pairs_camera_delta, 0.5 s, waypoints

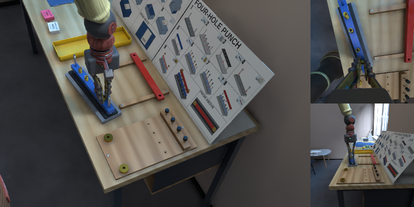R -166 -29 1060, -9 65 76, 93 -22 30, 9. Camera 869, 9 -65 -76

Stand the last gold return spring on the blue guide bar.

position x=-1 y=+1 z=+2 grip=-9
